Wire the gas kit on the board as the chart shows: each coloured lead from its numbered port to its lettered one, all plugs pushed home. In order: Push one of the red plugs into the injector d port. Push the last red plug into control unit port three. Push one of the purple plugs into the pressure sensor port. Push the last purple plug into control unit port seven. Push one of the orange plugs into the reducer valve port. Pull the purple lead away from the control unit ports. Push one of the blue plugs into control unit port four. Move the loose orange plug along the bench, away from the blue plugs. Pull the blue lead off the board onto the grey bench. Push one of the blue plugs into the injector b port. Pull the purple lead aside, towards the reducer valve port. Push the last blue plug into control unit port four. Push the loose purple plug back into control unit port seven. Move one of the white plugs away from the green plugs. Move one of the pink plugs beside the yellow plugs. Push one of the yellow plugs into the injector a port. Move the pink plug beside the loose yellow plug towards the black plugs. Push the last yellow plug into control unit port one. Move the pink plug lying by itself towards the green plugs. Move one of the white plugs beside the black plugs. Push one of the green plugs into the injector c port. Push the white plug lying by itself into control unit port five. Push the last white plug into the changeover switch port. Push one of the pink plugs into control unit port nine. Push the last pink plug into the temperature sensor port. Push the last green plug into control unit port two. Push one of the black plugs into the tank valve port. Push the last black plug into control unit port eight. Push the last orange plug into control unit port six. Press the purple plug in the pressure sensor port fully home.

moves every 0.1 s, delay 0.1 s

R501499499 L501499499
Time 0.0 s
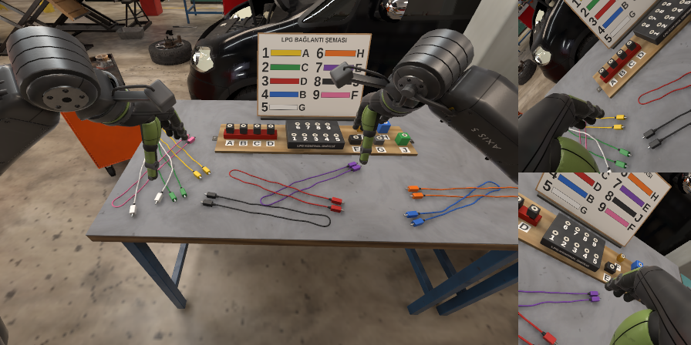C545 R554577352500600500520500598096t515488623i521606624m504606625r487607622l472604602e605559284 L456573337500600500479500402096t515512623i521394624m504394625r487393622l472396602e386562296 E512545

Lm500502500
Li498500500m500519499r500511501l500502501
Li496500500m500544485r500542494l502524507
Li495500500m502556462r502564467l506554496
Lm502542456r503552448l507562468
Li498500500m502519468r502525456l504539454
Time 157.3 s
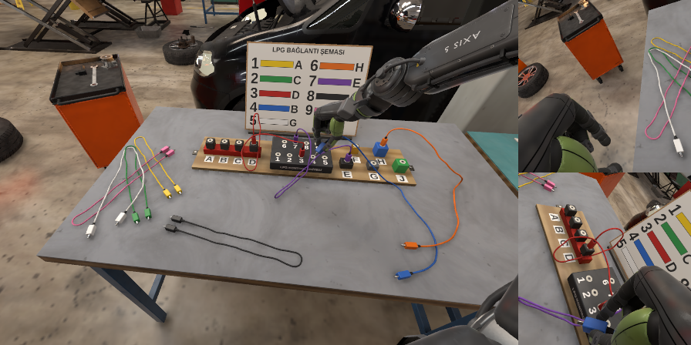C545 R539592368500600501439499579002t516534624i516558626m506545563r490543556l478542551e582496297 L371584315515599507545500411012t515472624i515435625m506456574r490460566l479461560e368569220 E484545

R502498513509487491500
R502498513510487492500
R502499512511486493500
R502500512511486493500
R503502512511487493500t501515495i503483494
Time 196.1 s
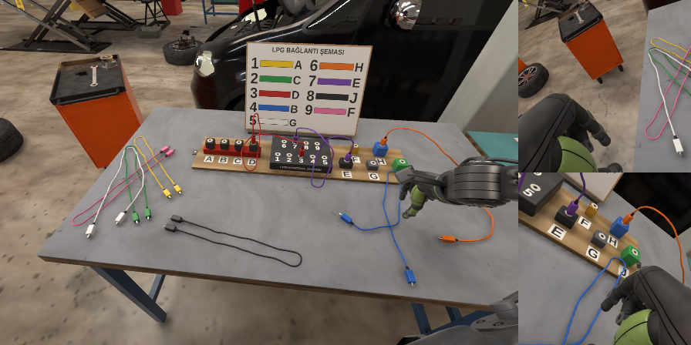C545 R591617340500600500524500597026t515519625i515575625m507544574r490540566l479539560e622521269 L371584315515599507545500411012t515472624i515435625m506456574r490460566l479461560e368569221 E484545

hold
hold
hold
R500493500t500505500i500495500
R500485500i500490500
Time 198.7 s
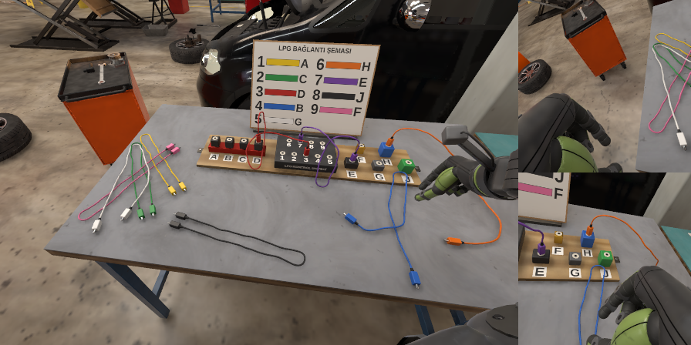C545 R589598334475595517558501581011t515529625i515565626m507544574r490540566l478539559e618511248 L371584315515599507545499411012t515472624i515435625m506456574r490460566l479461560e367569219 E484545

B479511550
B483509539
R502501503500500500500 B491505521
hold
hold
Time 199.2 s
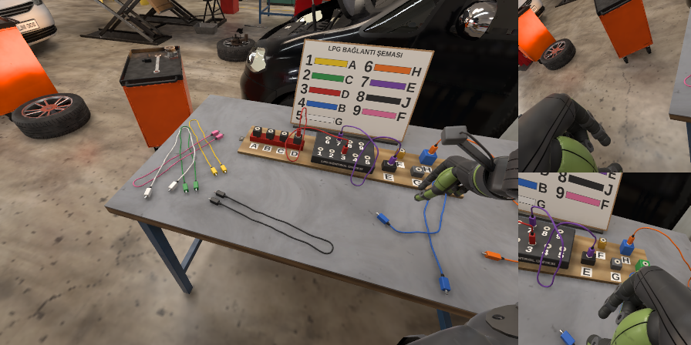C544 R589597335475595518558500581011t515528625i515565626m507544574r490540566l478539559e620511251 L371584315515598508545500411012t515472624i515435625m506456574r490460566l479461560e369569222 E484545

hold
R499499499
hold
hold
hold
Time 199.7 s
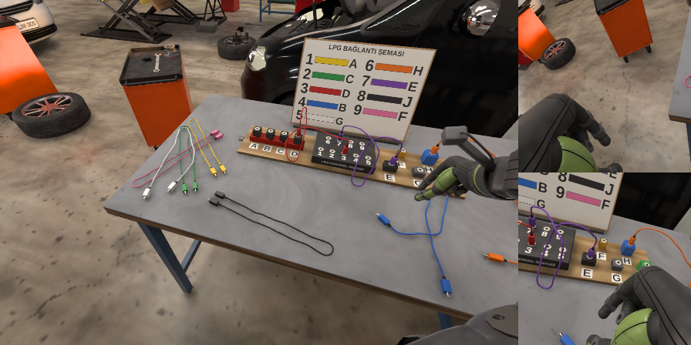C545 R589598334475595518558500581011t515528625i515565626m507544574r490540566l478539559e619511249 L371584315515599507545500411012t515472624i515435625m506456574r490460566l479461560e368569221 E484545

hold
R503503503501503502500
R506507504503506504500
R508512503505508505500
R508517501506511507500
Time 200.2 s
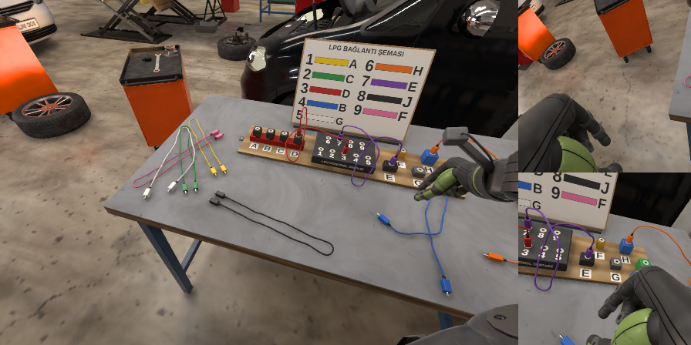C545 R590599335473594521562500579011t515528625i515565626m507544574r490540566l478539559e621514249 L371584315515599507545500411012t515472624i515435625m506456574r490460566l479461560e368569221 E484545

R508520499507512507500
R506521497507512507500
R504521495507512507500
R502521494508512506500
R499521492508513505500
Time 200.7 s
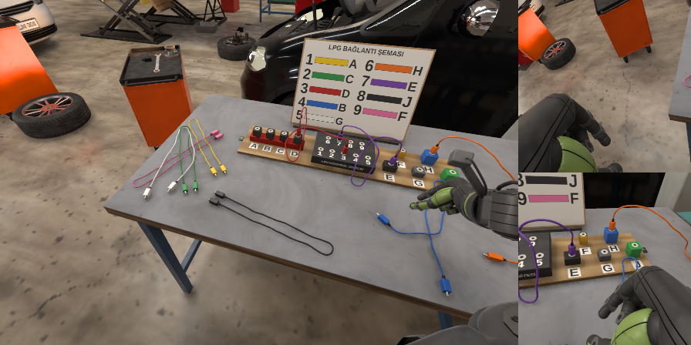C545 R594610335467586539577501564011t515528625i515565626m507544574r490540566l478539559e626528248 L371584315515599507545500411012t515472624i515435625m506456574r490460566l479461560e368569221 E484545

R496522491508512505500
R492525493507509504500
R491527495505507503500
R492523496
R494516496e501515510
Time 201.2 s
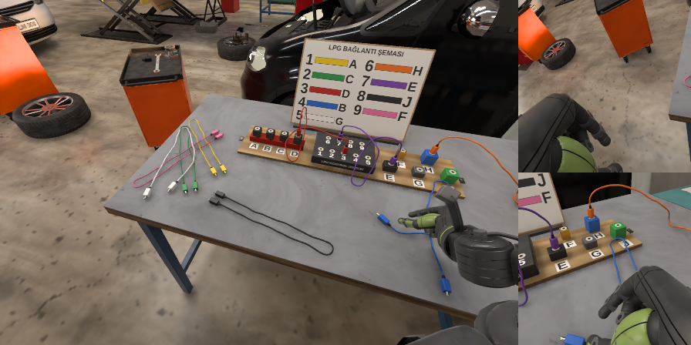C545 R591622332470577556588500548011t515528625i515565626m507544574r490540566l478539559e629540256 L371584315515599508545500411012t515472624i515435625m506456574r490460566l479461560e368569221 E484545

R497507496e501509500
R499501498
hold
hold
R496506511500497501500
